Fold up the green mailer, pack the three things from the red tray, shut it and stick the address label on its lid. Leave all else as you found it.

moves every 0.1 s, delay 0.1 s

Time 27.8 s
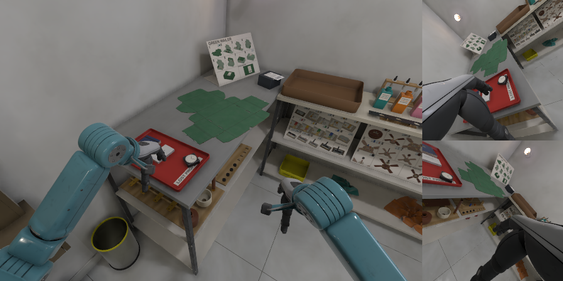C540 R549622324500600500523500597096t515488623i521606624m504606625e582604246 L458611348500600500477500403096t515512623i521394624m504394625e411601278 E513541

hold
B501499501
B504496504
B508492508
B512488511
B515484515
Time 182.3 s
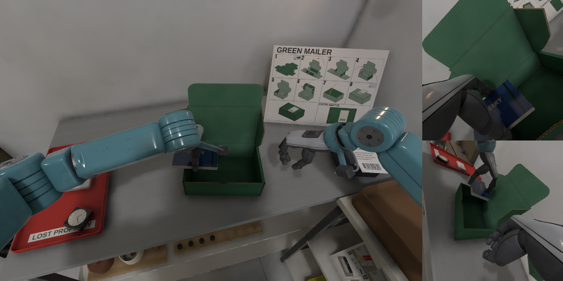C547 R555611332500600500431500573012t515533625i521561626m504560625e611583259 L492614343500600500497500400080t514501625i521405627m504407626e421574296 E500548

L550503500e548499505
R500500500 L541517501e540504499
L530532501e530509494
L515544501t503460497
L504548501
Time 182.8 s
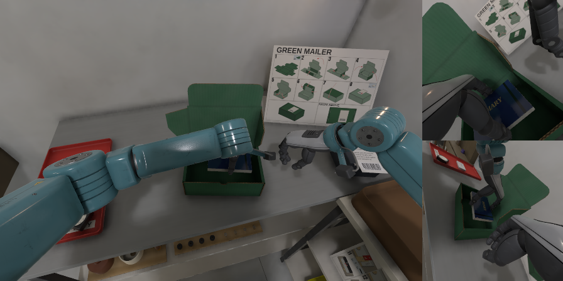C547 R555611332500600500431500573012t515533625i521561626m504560625e611583259 L516621343500600500497500400080t514501625i521405627m504407626e444575297 E500548

L499537500
L499523500
L499515500
L499514500
L499508500t504460497i499517502
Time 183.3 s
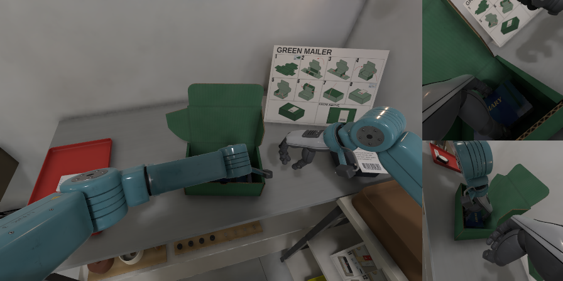C547 R555611332500600500431500573012t515533625i521561626m504560625e611583259 L517638344500600500497500400080t514501625i521405627m504407626e448582292 E500548

hold
hold
hold
Lt501479501i499509502m500507500
L500499500t499500500i500499500m500500501
L500498500t500501500m500499500
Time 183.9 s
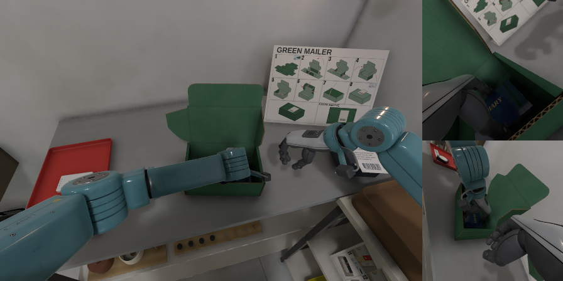C547 R555611332500600500431500573012t515533625i521561626m504560625e611583259 L517640344500600500497500400081t515502625i520405627m504407626e448582291 E500548

L500495500t500501500i500498499m500498499
L500490500t500501501m500498500
L500482500t500501501m500497500
L500468500t500507499i501493498m500490500e496487510
L499455501i501490497e494481513
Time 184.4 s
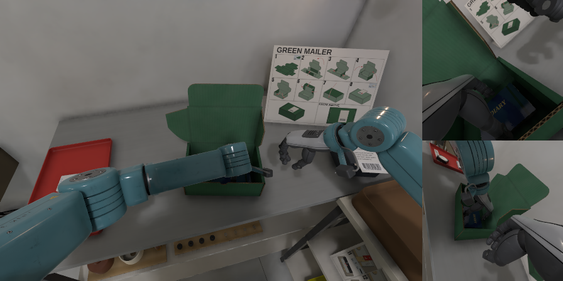C547 R555611332500600500431500573012t515533625i521561626m504560625e611583259 L517634343500600500497500400085t515506625i520407628m504403626e447581293 E500548

L493451500i501489497e490481513
L486455499i500491497
L470470499499499501500i500493498m500499500
L456486499499498501500
L448497498500498500500
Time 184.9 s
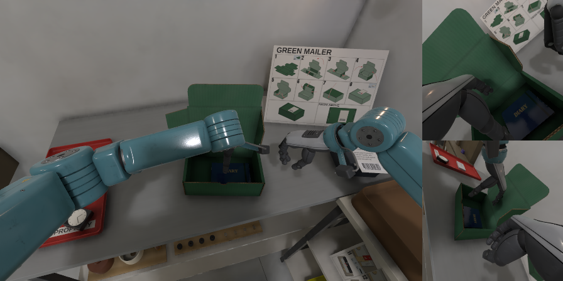C547 R555611332500600500431500573012t515533625i521561626m504560625e610583259 L507613343500600500498500400096t515511623i521397625m504395626e438573298 E500548

L447500498500498500500e451501492
L448501498e452498490
L448501499499498500500e454496486
L448502498499498500500e455495482
L448501498
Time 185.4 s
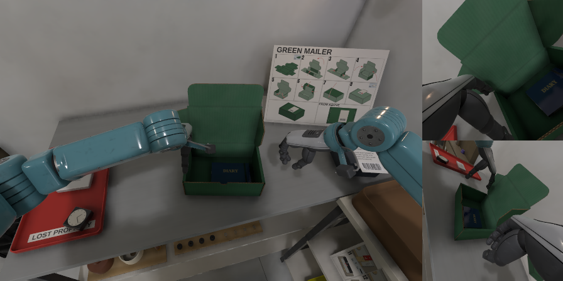C547 R555611332500600500431500573012t515533625i521561626m504560625e611583259 L479613343501600500501500400096t515511623i521395624m504395626e412573293 E500548

L447502497500498501500
L447502497500497501500
L448503496499497500500
L448504496499497500500
L448505496500497500500e467484472
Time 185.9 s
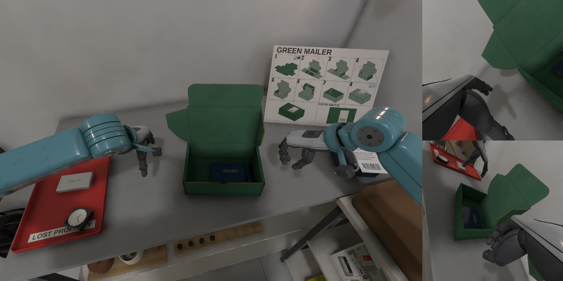C547 R555611332500600500431500573012t515533625i521561626m504560625e611583259 L450614341500600500505500400096t515511623i521395624m504395626e390570280 E500548

L448505496500497500500e469481471
L448504496500497500500
L448504496500497500500
L448504496500497500500
L448504496500497500500
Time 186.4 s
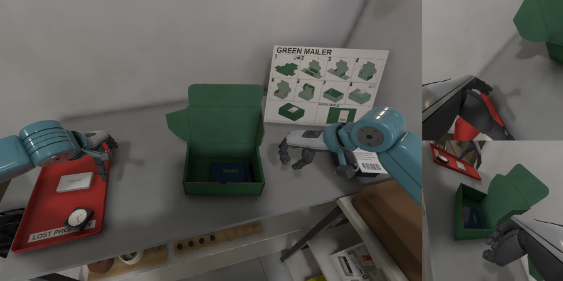C547 R555611332500600500431500573012t515533625i521561626m504560625e611583259 L422617340500600500511500401096t515511623i521395624m504395626e374561264 E500548

L448504496500497500500
L448504495500497500500
L448505495500497500500
L452504496
L470502498500499500500
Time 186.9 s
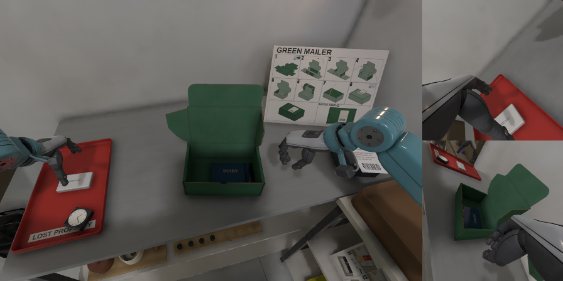C547 R555611332500600500431500573012t515533625i521561626m504560625e611583259 L394619337500600500516500401096t515511623i521395624m504395626e366551251 E500548

L489501499
hold
hold
L499509500t500494501i500503501m500502500
L498518500t500491501i500508501m500508500
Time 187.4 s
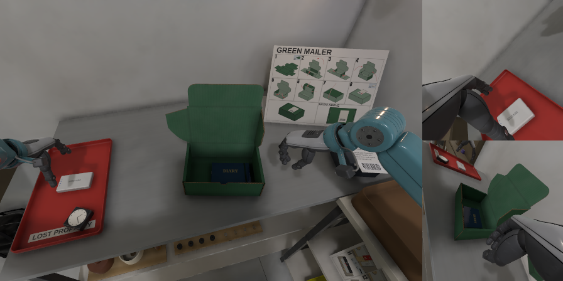C547 R555611332500600500431500573012t515533625i521561626m504560625e611583259 L388620337500600500516500401096t515511623i521395624m504395626e365549249 E500548

L497521500i500512501m500511500
L497521499t500494500i500510500m500511500
L497521499t500495500i500503500m500504500
L497521500i500501500
L498519500t501487501i500507501m500504500
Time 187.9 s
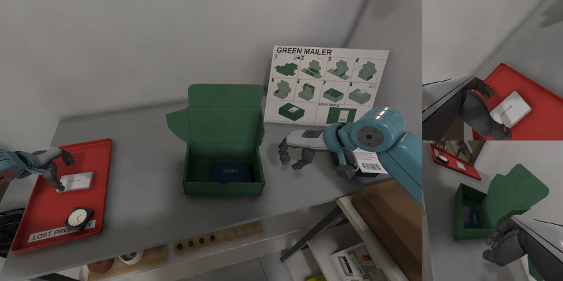C547 R555611332500600500431500573012t515533625i521561626m504560625e611583259 L387631337501600500516500401077t515499624i521407626m504407626e366553250 E500548

L500517500t500496500i500501500m500501500
L500517499t500491500i500504500m500504500
L500516500t500506499i500497499m500500499e503506506
L500510500t500506500
Lm500499500
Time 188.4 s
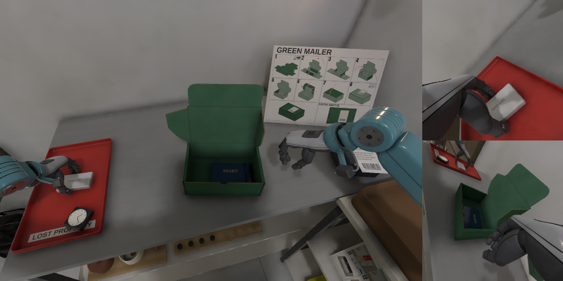C547 R555611332500600500431500573012t515533625i521561626m504560625e611583259 L386640337500600500516500401069t515493624i521410626m504410625e368557252 E500548

hold
hold
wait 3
L499500500
hold
hold
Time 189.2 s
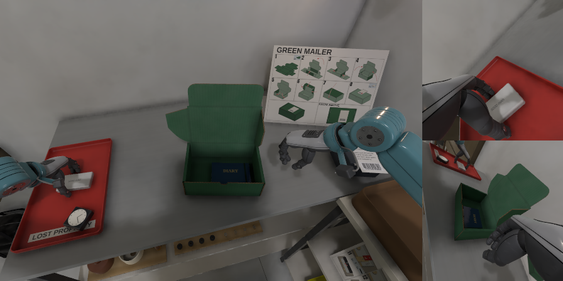C547 R555611332500600500431500573012t515533625i521561626m504560625e611583259 L386640337500600500516500401075t515498625i521408625m504409625e368557252 E500548

hold
Lt500496500i500505500m500505500
hold
Li500505500m500505500
Lt500497500i500505500m500505500
Lt500496500i500505500m500505500
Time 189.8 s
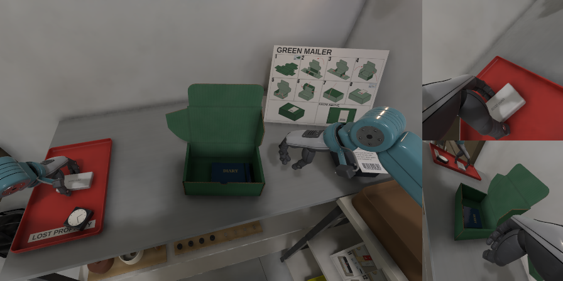C547 R555611332500600500431500573012t515533625i521561626m504560625e611583259 L386640337500600500516500401066t515495625i521414625m504414625e368557252 E500548

Li500505500m500505500
Lt500496500i500505500m500505500
Lt500496500i500505500m500505500
Lt500501500i500505500m500505500
Lt500493500m500502500
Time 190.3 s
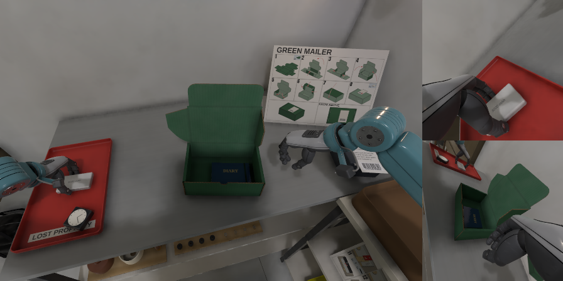C547 R555611332500600500431500573012t515533625i521561626m504560625e611583259 L386640337500600500516500401055t515491625i521421625m504421626e368557252 E500548

Lt501478497i500512498m500505498
Lt502464493i500519496m500509497
Lt503462491i500522495m500511497
Lt503462490i499525494m500515496
hold
